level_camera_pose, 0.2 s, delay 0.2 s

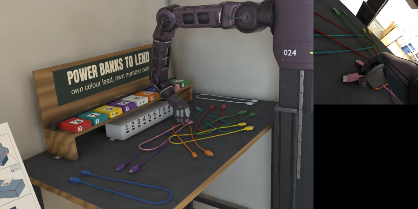R 63 470 1309, 0 100 0, 75 0 -67, 15, tips 12 25 104, 20 53 105, 5 51 103, -8 35 54, -18 32 48. Base. Camera 1322, -2 29 96, 100 9 0
R516618577500600500575500433015t500500500i500500500m500500500r500500500l500500500 B500500500

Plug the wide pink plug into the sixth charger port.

R516618577500600500575500434031t501494500i500510500m501509504r500499501l500500501
